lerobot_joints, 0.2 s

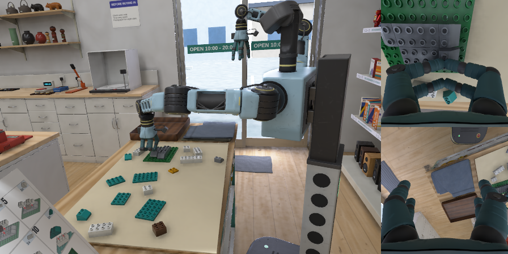R joints 2 140 27 92 -36 107 113, 360 -310 426, 0 0 -100, 0 100 0, 112, tips 19 -66 131, 19 66 131, -19 66 131, -19 -66 131. L joints 96 29 -112 63 -75 74 141, 594 212 42, 1 -3 -100, -35 93 -3, 0, tips 19 6 109, 19 -7 109, -19 -5 108, -19 6 108. Torso joints 649. Base. Camera -171 1039 518, 52 -80 -31, -85 -53 -6
{"right_j1.pos": 1.9, "right_j2.pos": 139.7, "right_j3.pos": 27.0, "right_j4.pos": 91.8, "right_j5.pos": -36.0, "right_j6.pos": 107.2, "right_j7.pos": 112.6, "right_grip.pos": 100, "right_thumb_x.pos": 18.6, "right_thumb_y.pos": -65.8, "right_thumb_z.pos": 131.2, "right_index_x.pos": 18.6, "right_index_y.pos": 65.7, "right_index_z.pos": 131.2, "right_middle_x.pos": -18.6, "right_middle_y.pos": 65.7, "right_middle_z.pos": 131.2, "right_ring_x.pos": -18.6, "right_ring_y.pos": -65.7, "right_ring_z.pos": 131.2, "left_j1.pos": 96.0, "left_j2.pos": 29.3, "left_j3.pos": -112.0, "left_j4.pos": 62.9, "left_j5.pos": -75.2, "left_j6.pos": 74.1, "left_j7.pos": 141.3, "left_grip.pos": 0, "left_thumb_x.pos": 18.6, "left_thumb_y.pos": 6.3, "left_thumb_z.pos": 109.0, "left_index_x.pos": 18.6, "left_index_y.pos": -7.1, "left_index_z.pos": 109.2, "left_middle_x.pos": -18.6, "left_middle_y.pos": -5.4, "left_middle_z.pos": 108.2, "left_ring_x.pos": -18.6, "left_ring_y.pos": 5.7, "left_ring_z.pos": 108.1, "t1.pos": 649.2, "forward.pos": 0.0, "left.pos": 0.0, "turn_left.pos": 0.0}

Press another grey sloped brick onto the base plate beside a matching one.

{"right_j1.pos": 1.9, "right_j2.pos": 139.7, "right_j3.pos": 27.0, "right_j4.pos": 91.9, "right_j5.pos": -36.0, "right_j6.pos": 107.2, "right_j7.pos": 112.6, "right_grip.pos": 100, "right_thumb_x.pos": 18.6, "right_thumb_y.pos": -65.8, "right_thumb_z.pos": 131.2, "right_index_x.pos": 18.6, "right_index_y.pos": 65.7, "right_index_z.pos": 131.2, "right_middle_x.pos": -18.6, "right_middle_y.pos": 65.7, "right_middle_z.pos": 131.2, "right_ring_x.pos": -18.6, "right_ring_y.pos": -65.7, "right_ring_z.pos": 131.2, "left_j1.pos": 95.4, "left_j2.pos": 29.3, "left_j3.pos": -112.2, "left_j4.pos": 63.0, "left_j5.pos": -75.4, "left_j6.pos": 73.4, "left_j7.pos": 141.4, "left_grip.pos": 0, "left_thumb_x.pos": 18.6, "left_thumb_y.pos": 1.2, "left_thumb_z.pos": 105.7, "left_index_x.pos": 18.6, "left_index_y.pos": 1.8, "left_index_z.pos": 102.2, "left_middle_x.pos": -18.6, "left_middle_y.pos": 1.2, "left_middle_z.pos": 102.7, "left_ring_x.pos": -18.6, "left_ring_y.pos": -1.1, "left_ring_z.pos": 103.2, "t1.pos": 649.2, "forward.pos": 0.0, "left.pos": 0.0, "turn_left.pos": 0.0}
